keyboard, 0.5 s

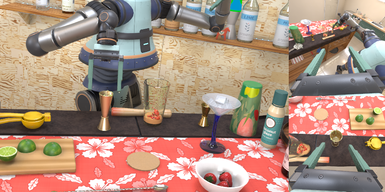R -83 447 1127, 5 82 -56, -100 0 -9, 80. L 268 223 1621, -57 45 -69, -82 -32 47, 80. Camera 576, 4 38 92, 100 -10 0

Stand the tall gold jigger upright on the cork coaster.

R> d6 f42 s19 x34
